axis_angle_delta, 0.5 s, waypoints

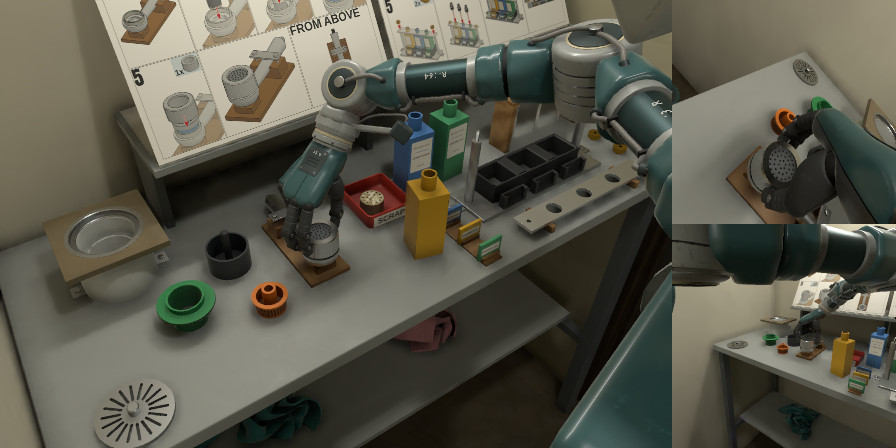R 577 -191 73, -1 1 -100, -5 100 2, 53, tips 16 12 124, 24 80 125, 6 80 125, -10 43 56, -22 41 51. Camera 84 276 680, 53 -54 -66, -73 -68 -3

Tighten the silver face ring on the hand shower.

position: 0.1 0.0 0.2; rotation: 0.01 -0.02 1.00 22.1; gripper: 6.2; thumb: 0.0 -0.5 0.0; index: 0.0 0.5 0.0; middle: 0.0 0.6 0.0; ring: 0.0 0.0 0.0; little: 0.1 0.0 0.0
